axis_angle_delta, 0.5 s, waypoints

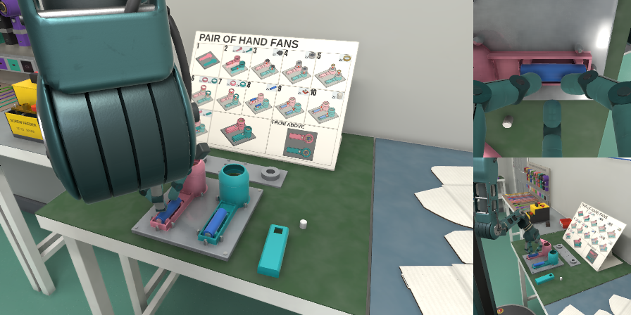R 207 177 46, 1 0 -100, -100 8 -1, 21, tips 0 -21 151, 16 9 151, -16 9 150. Base. Camera -22 -266 422, 59 62 -51, 72 -69 0

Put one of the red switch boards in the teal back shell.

position: -0.1 0.2 1.1; rotation: -0.53 0.84 -0.08 0.3; gripper: 2.7; thumb: 0.0 0.0 0.0; index: 0.1 0.1 0.0; middle: -0.1 0.1 0.1
base: 0.0 0.0 0.0
